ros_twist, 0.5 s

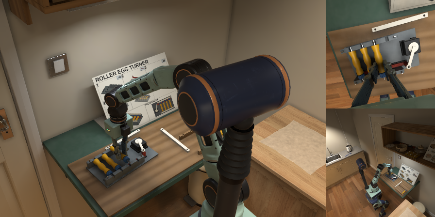R 501 99 78, 0 0 -100, 13 -99 0, 19. Camera -390 561 1030, 64 -49 -59, -60 -80 1

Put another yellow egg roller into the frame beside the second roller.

twist: {linear: {x: 0.000, y: 0.001, z: -0.018}, angular: {x: 0.00, y: 0.00, z: 0.00}}
gripper: {position: 0.012}
